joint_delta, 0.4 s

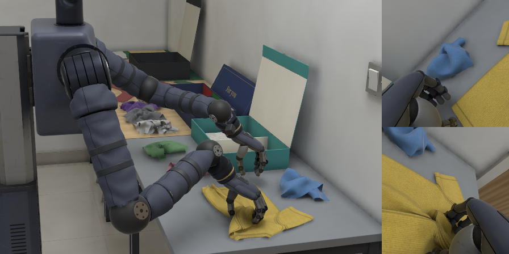R joints 12 26 -33 111 0 -80 50, 496 -177 817, 1 0 -100, 98 -20 1, 43, tips 15 18 124, 21 76 125, 4 77 125, -13 71 122, -28 73 109. L joints 52 24 -71 88 27 -66 55, 597 52 852, 0 0 -100, -99 17 0, 30, tips 15 -24 124, 21 -69 125, 4 -69 125, -13 -70 121, -28 -72 110. Torso joints 742. Base. Camera -38 -1567 1556, 25 92 -31, 97 -25 2

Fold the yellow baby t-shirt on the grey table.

R483504498517495494506499t500500500i500500500m500500500r500501500l500500500 L500500500499500500500501t500500500i500500500l500501500 B500500500
